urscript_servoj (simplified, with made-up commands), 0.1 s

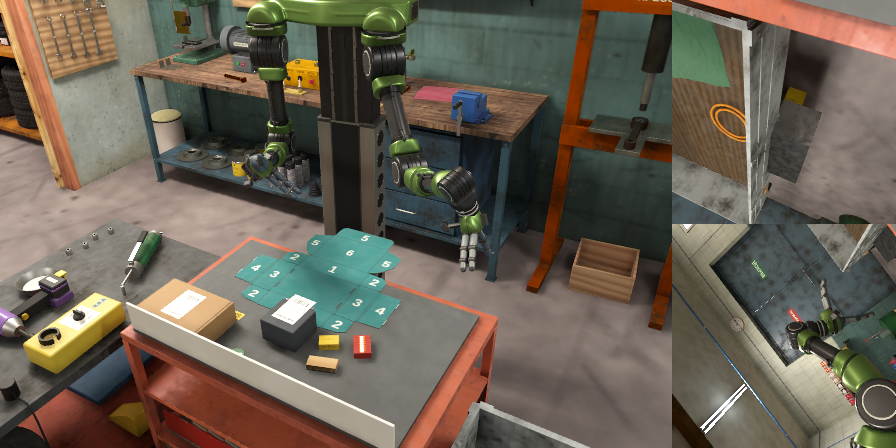R joints -16 -13 118 -48 28 -81, 488 50 1182, 41 91 -1, -51 22 -83, 126, tips 0 -103 126, 12 102 129, -12 102 129. L joints 41 37 77 -30 -115 -47, 531 686 1061, 33 34 -88, -94 6 -33, 126, tips 0 101 128, 12 -102 129, -12 -102 129. Torso joints 706. Base. Camera 1819 942 1968, -76 -40 -52, -45 89 -4
right: servoj([-0.2854, -0.2327, 2.0624, -0.8395, 0.4914, -1.4082])
right: rq_move(0)
right: set_thumb([0.000, -0.103, 0.126])
right: set_index([0.012, 0.102, 0.129])
right: set_middle([-0.012, 0.102, 0.129])
left: servoj([0.7142, 0.6525, 1.3505, -0.5310, -2.0143, -0.8198])
left: rq_move(0)
left: set_thumb([0.000, 0.101, 0.128])
left: set_index([0.012, -0.102, 0.129])
left: set_middle([-0.012, -0.102, 0.129])
set_torso([0.706])
set_base([0.000, 0.000, 0.0000])

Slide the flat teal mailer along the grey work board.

right: servoj([-0.3237, -0.1915, 2.0755, -0.5242, 0.1235, -1.8402])
right: set_thumb([0.000, -0.102, 0.126])
left: set_thumb([0.000, 0.103, 0.127])
set_base([0.000, 0.000, -0.0003])
